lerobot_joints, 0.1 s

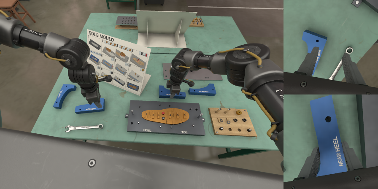R joints 79 4 -120 61 -58 4 56, 574 -110 826, 0 -1 -100, -100 -10 0, 45. L joints 96 40 -123 128 -64 -13 -73, 391 272 948, 0 0 -100, -92 -40 0, 48. Torso joints 836. Base. Head 9 59. Camera 118 11 1517, 52 8 -85, 15 -99 0
{"right_j1.pos": 78.9, "right_j2.pos": 3.7, "right_j3.pos": -120.2, "right_j4.pos": 60.8, "right_j5.pos": -57.9, "right_j6.pos": 4.2, "right_j7.pos": 55.8, "right_grip.pos": 40, "left_j1.pos": 96.2, "left_j2.pos": 39.7, "left_j3.pos": -122.5, "left_j4.pos": 127.7, "left_j5.pos": -63.8, "left_j6.pos": -13.1, "left_j7.pos": -73.1, "left_grip.pos": 44, "t1.pos": 836.5, "forward.pos": 0.0, "left.pos": 0.0, "turn_left.pos": 0.0, "pan.pos": 8.9, "tilt.pos": 58.5}

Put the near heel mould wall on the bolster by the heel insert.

{"right_j1.pos": 81.4, "right_j2.pos": 5.1, "right_j3.pos": -118.4, "right_j4.pos": 65.4, "right_j5.pos": -60.1, "right_j6.pos": 3.3, "right_j7.pos": 57.9, "right_grip.pos": 31, "left_j1.pos": 96.2, "left_j2.pos": 39.7, "left_j3.pos": -122.5, "left_j4.pos": 128.0, "left_j5.pos": -63.8, "left_j6.pos": -13.3, "left_j7.pos": -72.9, "left_grip.pos": 44, "t1.pos": 836.7, "forward.pos": 0.1, "left.pos": 0.0, "turn_left.pos": 0.0, "pan.pos": 8.8, "tilt.pos": 58.5}
